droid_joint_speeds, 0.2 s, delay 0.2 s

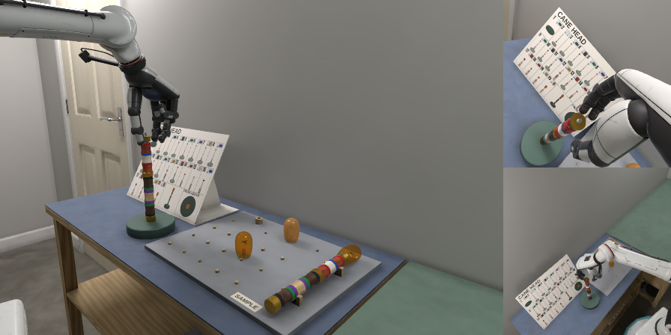R joints -26 -5 93 -14 68 -26, 528 269 281, -3 -2 -100, 84 54 -4, 51, tips 21 29 177, 34 102 178, 9 101 178, -14 57 94, -31 56 85. Torso joints 328. Base. Camera 220 -689 429, 54 80 -24, 83 -56 0

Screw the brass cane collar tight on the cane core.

[0.21, 0.28, -0.31, 0.51, 0.65, -1.71, 0.71, 0.000, 0.028, 0.004, 0.000, -0.011, 0.000, 0.000, -0.006, 0.000, -0.005, 0.000, 0.000, 0.004, 0.000, 0.000, 0.000, 0.000, 0.000, 0.00]
